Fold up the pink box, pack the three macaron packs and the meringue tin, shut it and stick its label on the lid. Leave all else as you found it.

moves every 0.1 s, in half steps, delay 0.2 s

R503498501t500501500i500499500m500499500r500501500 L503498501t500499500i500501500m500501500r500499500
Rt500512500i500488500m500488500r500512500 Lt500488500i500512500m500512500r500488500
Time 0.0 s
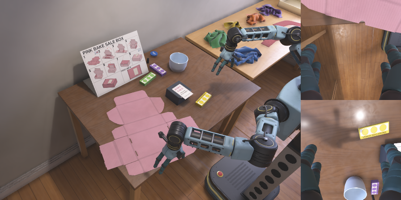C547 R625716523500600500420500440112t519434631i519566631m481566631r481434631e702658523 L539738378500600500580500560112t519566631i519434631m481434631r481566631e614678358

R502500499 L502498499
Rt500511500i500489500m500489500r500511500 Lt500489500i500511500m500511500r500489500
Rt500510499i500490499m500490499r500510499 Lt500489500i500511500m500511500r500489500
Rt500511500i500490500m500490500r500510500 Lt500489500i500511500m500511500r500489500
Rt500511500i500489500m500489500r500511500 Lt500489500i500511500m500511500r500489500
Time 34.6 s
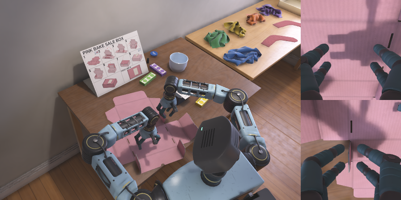C547 R541748456500600501408500461020t518482631i519518631m481518631r481481631e613691430 L516766418500600500408500460075t519546631i519455631m481454631r481546631e463697365

L501526497
L501520497
L499520498i500499500
hold
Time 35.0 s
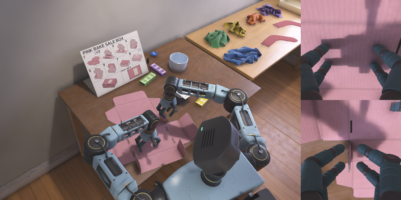C547 R541748456500600501408500461020t518482631i519518631m481518631r481481631e613691430 L516770418500600500408500460075t519546631i519455631m481454631r481546631e463699365

Li500498500
Lt500499500
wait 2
Li500497500
R498500501
hold
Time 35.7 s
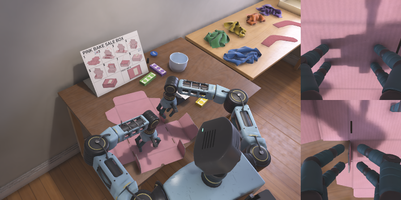C547 R540748456500600501408500461020t518482631i519518631m481518631r481481631e613691430 L516770418500600500408500461075t519546631i519455631m481454631r481546631e463699365

hold
Lt499499501i500497501
hold
Li500496501r500500501
hold
R498502501
R498516501
R498532501 Lm500499500
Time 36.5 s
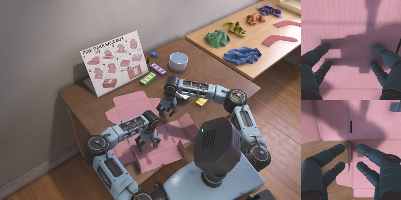C547 R540748456500600501408500461020t518482631i519518631m481518631r481481631e612691430 L516770418500600500408500460075t519546631i519455631m481454631r481546631e463699365

R497546499
R497548499500502500500 Li500495500
R497536499
Lr500501500
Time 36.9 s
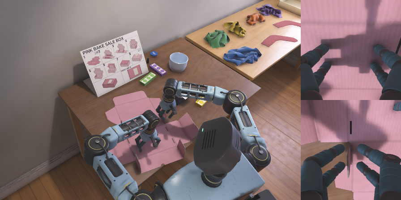C547 R540755456500600501408500461020t518482631i519518631m481518631r481481631e612694430 L516770418500600500408500460075t518546631i519455631m481454631r481546631e463699365

Lt500499500
hold
hold
Li500495500r500501501
Rt500484500i500511501m500489498r500511498 Li500494500
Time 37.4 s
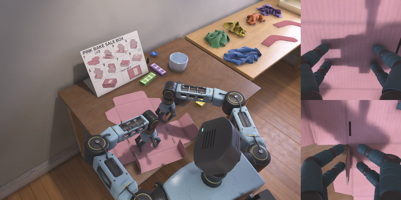C547 R540757456500600501408500462020t518482631i519518631m481518631r481481631e612695430 L516770418500600500408500461075t518546631i519455631m481454631r481546631e463699365

Rt500475502i500514502m500487495r500513495
Rt500474502i500514502m500487495r500513495
Rt500480500i500514501m500487494r500513494 Lt500499501
Rt500484500i500514501m500488494r500512494 Lr500502501
Rt500487500i500515500m500488494r500512494
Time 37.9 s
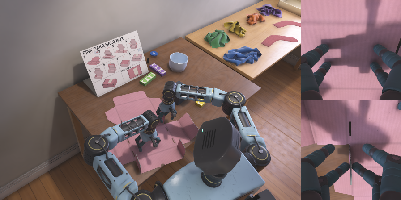C547 R540757456500600501408500462057t518458633i519531633m481508628r481492628e612695430 L516770418500600500408500461075t518546631i519455631m481454631r481546631e463699365

R500500500t500489500i500512500
Rt500489498i500510499 Lr500502500
Rt500491498i500508500 Li500493500
Ri500507500
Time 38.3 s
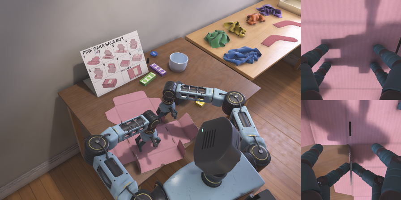C547 R540757456500600501408500462089t518441633i519546633m481507627r481492628e612695430 L516770418500600500408500461075t518546632i519455631m481454631r481546632e463699365

Lt500499500
hold
hold
R507498489
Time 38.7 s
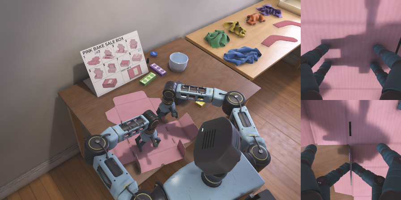C547 R540757456500600501408500462104t518434631i519554633m481507627r481492628e612695430 L516770418500600500408500461075t518546631i519455631m481454631r481546631e463699365

R514496477
R519496467 Li500492500m500500501
R519500459 Lr500503500
R519506455e526496500 Lt500499500
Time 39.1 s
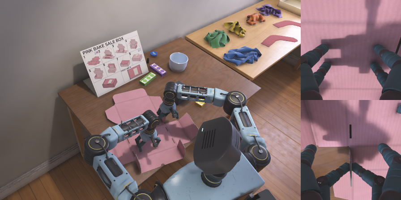C547 R541756453500600501407500462104t518434631i519554633m481507627r481492627e614695430 L516770418500600500408500461075t518546631i519455631m481454631r481546631e463699365

R521510454e528494499
R521516454 Lm500501500r500499500
R519522455 Lt500495500i500508500m500507500r500493500
R517528456 Lt500491500i500515501m500512500r500487500
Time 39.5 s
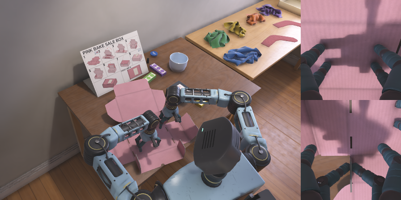C547 R545757446499600502407500462104t518434631i519554633m481507627r481493627e619694430 L516770418500600501408500461083t518547631i519447631m481454631r481546631e463699365

R518532460 Lt500489500i500518500m500515500r500484500
R515538464 Lt500491500i500515500m500513500r500487500
R512542471 Lt500496500i500511500m500507500r500492500
R509544477 Lt500500501i500507501m500502501r500497501
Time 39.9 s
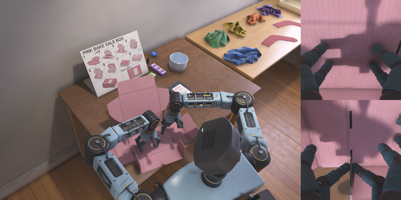C547 R547762440500600502408500462104t518434631i519554633m481507627r481493627e622695430 L516770418500600501408500461071t519542630i519455631m481459631r481542631e463699365

R507546481503500501500 Lt500501501i500504501m500500501r500499501
R504542488507500503500 Li500502501m500499501r500500501
R503536493513500506500 Lt500502500i500501500m500498500
R501530497517500508500 Lm500497500r500501500
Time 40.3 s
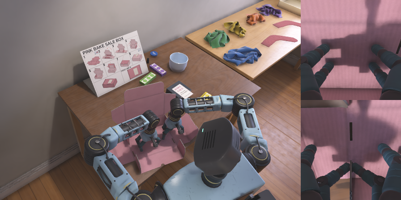C547 R548768437499600503408500462104t518434631i519554633m481507627r481493627e624698430 L516770418500600500408500461070t519542631i519456631m481460631r481543631e463699365

R502528499519500507500 Li500499500m500496500
Ri500505499 Lt500503500r500502500
R498526501509500499500i500503500 L498520497
Rt501502500i500501501
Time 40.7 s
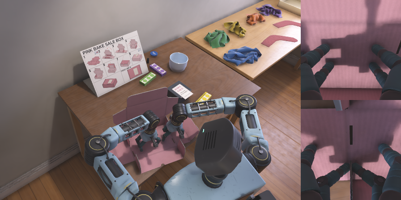C547 R549770436493599512408498462106t518433631i519555632m481507627r481493627e627698429 L516770418500600501408500461070t518543631i519456631m481460631r481543631e463699365

Ri500499501 Lm500495500
Ri500497502
Rt500504502i500496503
L497508495t500491500i500509500m500510500r500487500
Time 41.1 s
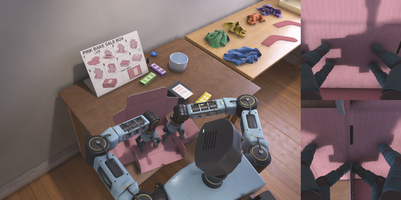C547 R549770436492599512408498461106t519433630i519555632m481507627r481493627e627699429 L516770418500600501408500461070t518543631i519457631m481459631r481543631e463699365

L496486493t500482499i500523498m500525497r500473497
L493462493t500473496i500537493m500539491r500460491
R497528499 L491440494t500473493i500539488m500540486r500460486
L492432491500502500500t500475491i500533486m500532485r500468485
L491436486t500503504i500494505m500492506r500508506
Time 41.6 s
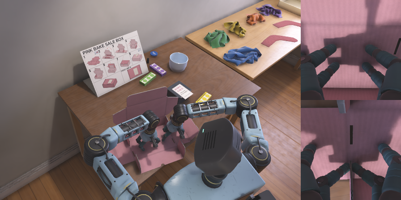C547 R549769436492599512408497461105t519433631i519555633m481507627r481493627e627699429 L516767417500600500408500461025t518522629i519481628m481484627r481516627e462698364

L491456489t500509507i500485509m500487508r500513508
Lt500502503i500498504m500501502r500499502
Lt500502501i500496502m500497502r500504502
Lt500500501i500496502m500496502r500504502
